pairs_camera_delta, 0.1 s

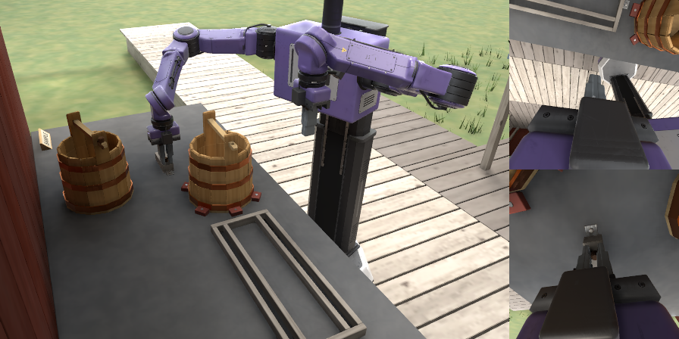R -294 -35 1487, -1 85 53, -90 22 -38, 15. L 135 -99 1121, -1 85 52, -44 -47 76, 0. Base. Camera 1595, 1 -85 -52

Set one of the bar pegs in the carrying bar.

R: position x=+0 y=-1 z=-1 rotation rx=+0.0 ry=+0.3 rz=+0.2 grip=-15 | L: position x=+0 y=+0 z=+0 | base forward=+0 left=+0 turn_left=+0.0
